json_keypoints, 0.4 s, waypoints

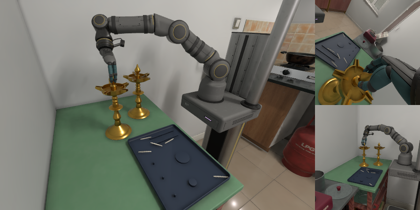R 547 -97 276, 0 0 -100, 13 99 0, 26, tips 13 19 104, 18 56 106, 4 58 105. Base. Camera 664 483 467, -44 -76 -48, -88 48 4
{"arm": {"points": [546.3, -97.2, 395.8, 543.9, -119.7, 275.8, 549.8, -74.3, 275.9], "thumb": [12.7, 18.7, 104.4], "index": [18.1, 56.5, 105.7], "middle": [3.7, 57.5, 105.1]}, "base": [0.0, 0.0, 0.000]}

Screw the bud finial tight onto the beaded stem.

{"arm": {"points": [546.2, -97.0, 396.0, 536.1, -108.3, 276.0, 557.3, -85.6, 276.1], "thumb": [12.8, 24.7, 103.8], "index": [18.0, 53.1, 105.1], "middle": [3.7, 55.5, 105.1]}, "base": [0.0, -0.2, 0.000]}
